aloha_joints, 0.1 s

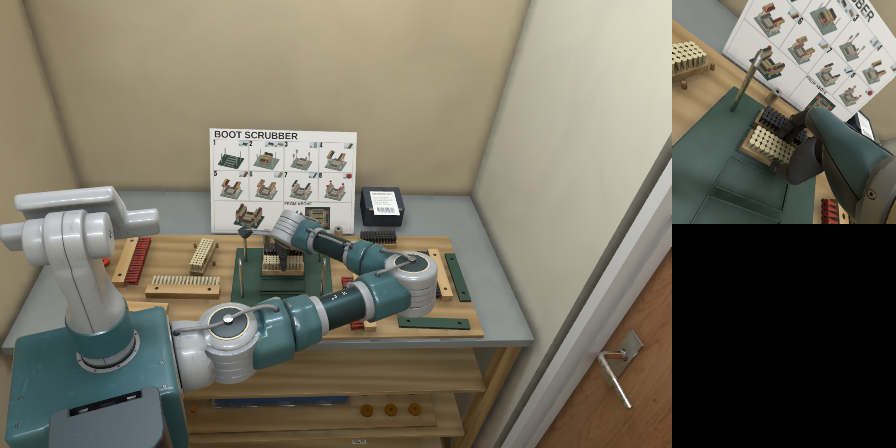R joints 92 88 -105 118 50 -57 63, 478 -381 68, 1 0 -100, 95 -32 1, 36, tips 14 20 124, 24 72 126, 6 71 124, -10 43 56, -22 42 51. Torso joints 681. Base. Camera -437 -106 996, 70 -32 -64, -36 -93 7
[1.608, 1.533, -1.830, 2.066, 0.880, -0.995, 1.099, 0.38, 0.014, 0.020, 0.124, 0.024, 0.072, 0.126, 0.006, 0.071, 0.124, -0.010, 0.043, 0.056, -0.022, 0.042, 0.051, 0.681, 0.000, 0.000, 0.000]

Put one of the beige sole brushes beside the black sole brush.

[1.626, 1.539, -1.804, 2.068, 0.930, -1.024, 1.053, 0.34, 0.015, 0.025, 0.124, 0.024, 0.069, 0.126, 0.006, 0.069, 0.125, -0.010, 0.040, 0.066, -0.021, 0.039, 0.060, 0.681, 0.000, 0.000, 0.000]
